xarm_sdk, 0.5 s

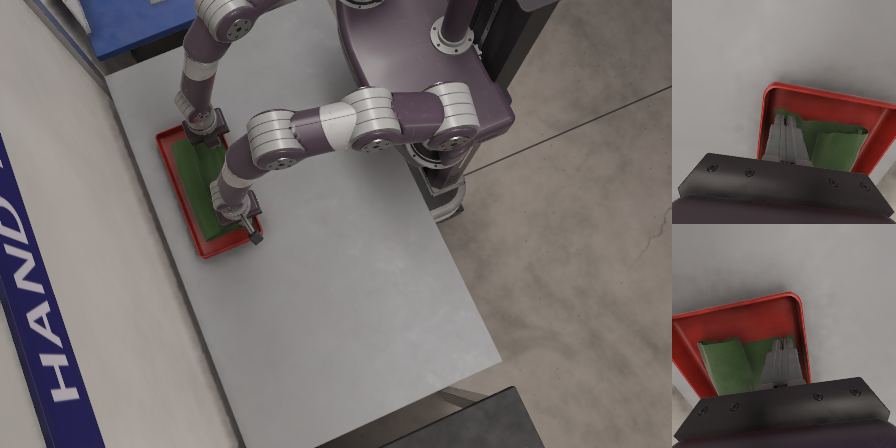R 491 -102 17, 1 0 -100, -100 0 -1, 3. L 491 113 17, -1 0 -100, 100 0 -1, 3. Base. Camera 402 517 1462, -7 -21 -98, -92 39 -1
right.set_servo_cartesian([491.4, -102.5, 17.4, -179.7, 0.0, -90.2])
right.set_gripper_position(26)
left.set_servo_cartesian([490.9, 113.1, 17.4, -179.7, -0.1, 89.7])
left.set_gripper_position(32)
base.move(0.0, 0.0, 0.0)

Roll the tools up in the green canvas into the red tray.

right.set_servo_cartesian([485.9, -103.1, 25.8, -179.8, -0.1, -90.3])
right.set_gripper_position(49)
left.set_servo_cartesian([486.2, 112.7, 24.8, -179.6, -0.1, 89.7])
left.set_gripper_position(53)
